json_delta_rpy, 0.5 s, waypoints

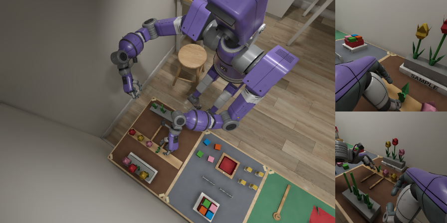R 476 -230 168, -28 41 -87, 83 56 0, 9, tips 18 30 107, 18 64 108, 7 43 74, -10 40 66. L 588 83 60, 55 -25 -80, -41 -91 0, 26, tips 15 -18 125, 15 -75 125, 6 -43 74, -10 -41 66. Base. Camera 601 190 998, -19 -26 -95, -74 67 -4

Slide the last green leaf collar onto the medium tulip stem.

{"right": {"position": {"x": 0.1, "y": -0.3, "z": -0.1}, "thumb": {"thumb_x": 0.0, "thumb_y": -0.2, "thumb_z": 0.0}, "index": {"index_x": 0.0, "index_y": -0.1, "index_z": 0.1}, "middle": {"middle_x": 0.0, "middle_y": 0.0, "middle_z": -0.4}, "ring": {"ring_x": 0.0, "ring_y": 0.2, "ring_z": -0.1}}, "left": {"position": {"x": 25.2, "y": -11.2, "z": -36.2}, "rotation": {"roll": 0.0, "pitch": -0.1, "yaw": -0.1}, "grip": 0.13, "thumb": {"thumb_x": -0.9, "thumb_y": -10.2, "thumb_z": 0.0}, "index": {"index_x": -0.9, "index_y": 9.6, "index_z": 0.1}, "middle": {"middle_x": 0.8, "middle_y": -0.1, "middle_z": -0.1}, "ring": {"ring_x": 0.0, "ring_y": -0.2, "ring_z": 0.1}}, "base": {"forward": 0.2, "left": 0.0, "turn_left": 0.0}}
